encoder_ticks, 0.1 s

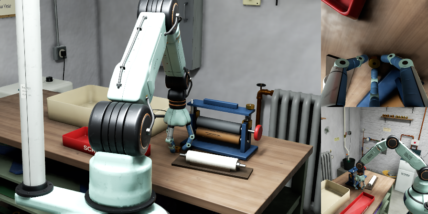R joints -9 44 92 -1 41 17, 542 85 19, -1 0 -100, 99 -13 -1, 36, tips 0 -26 147, 22 13 146, -23 13 146. Torso joints 319. Base. Camera -835 -469 638, 87 39 -30, 41 -91 0
1949,2548,3089,2040,2512,2240,36,0,-26,147,22,13,146,-23,13,146,319,0,0,2048

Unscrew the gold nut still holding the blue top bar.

1948,2512,3089,2041,2548,2299,37,0,-27,147,23,13,146,-23,13,146,320,0,0,2048
